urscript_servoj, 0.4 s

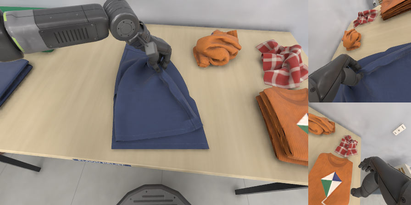R joints 97 112 -56 124 -95 85 -142, 325 -508 193, 0 0 -100, 90 -44 1, 70, tips 15 4 124, 21 89 125, 4 89 125, -13 89 122, -27 92 108. L joints 109 23 -98 89 92 -49 10, 555 -27 62, -1 1 -100, -53 85 2, 0, tips 17 -46 122, 20 -60 127, 4 -56 124, -12 -51 122, -28 -53 109. Torso joints 172. Base. Head -1 46. Camera 160 -3 440, 56 -1 -83, -2 -100 0
servoj([1.6880, 1.9546, -0.9839, 2.1604, -1.6579, 1.4832, -2.4777]) # right
rq_move(68) # right
set_thumb([0.015, 0.004, 0.124]) # right
set_index([0.021, 0.089, 0.125]) # right
set_middle([0.004, 0.089, 0.125]) # right
set_ring([-0.013, 0.089, 0.122]) # right
set_little([-0.027, 0.092, 0.108]) # right
servoj([1.8943, 0.4029, -1.7188, 1.5559, 1.6016, -0.8573, 0.1718]) # left
rq_move(255) # left
set_thumb([0.017, -0.046, 0.122]) # left
set_index([0.020, -0.060, 0.127]) # left
set_middle([0.004, -0.056, 0.124]) # left
set_ring([-0.012, -0.051, 0.122]) # left
set_little([-0.028, -0.053, 0.109]) # left
set_torso([0.172])
set_base([0.000, 0.000, 0.0000])
set_head([-0.0182, 0.7979])

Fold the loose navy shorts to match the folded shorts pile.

set_middle([0.004, 0.090, 0.125]) # right
set_little([-0.027, 0.091, 0.109]) # right
servoj([1.9032, 0.2218, -1.6785, 1.3460, 1.7593, -1.0291, -0.0587]) # left
set_thumb([0.019, -0.068, 0.110]) # left
set_index([0.020, -0.039, 0.118]) # left
set_middle([0.005, -0.049, 0.121]) # left
set_base([0.000, 0.000, -0.0002])
